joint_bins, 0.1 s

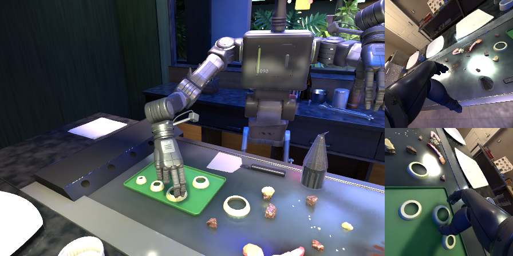R joints 61 22 -30 48 55 -66 -30, 677 -254 859, 0 0 -100, 84 55 0, 71, tips 15 4 125, 24 89 126, 6 90 125, -10 40 66, -22 39 60. L joints 84 48 -54 110 63 -98 50, 504 223 1099, 0 0 -100, -100 0 0, 96, tips 15 12 123, 21 -106 124, 4 -106 125, -13 -107 122, -28 -104 102. Torso joints 289. Base. Camera 1230 -24 1296, -88 -28 -40, -29 96 -3

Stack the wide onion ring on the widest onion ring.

127 127 128 126 128 130 126 188 128 128 128 128 128 128 128 128 128 128 128 128 128 128 128 128 128 128 128 128 128 128 255 128 128 128 128 128 128 128 128 128 128 128 128 128 128 128 128 128 128 128
